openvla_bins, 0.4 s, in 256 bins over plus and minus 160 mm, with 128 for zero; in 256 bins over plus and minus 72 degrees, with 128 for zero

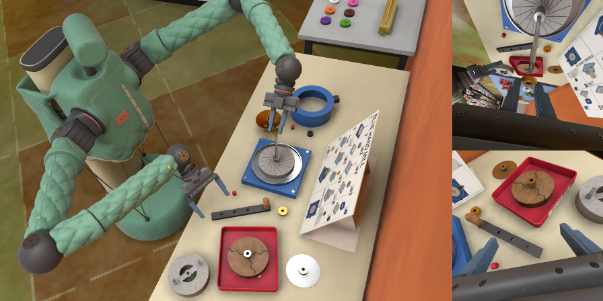R -43 188 1340, 57 79 21, -72 61 -33, 110. L 171 -73 1321, -19 96 20, 91 25 -32, 25. Base. Camera 1288, -12 -59 -80

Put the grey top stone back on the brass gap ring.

81 183 96 128 131 133 255 128 128 128 128 128 128 0 128 128 128
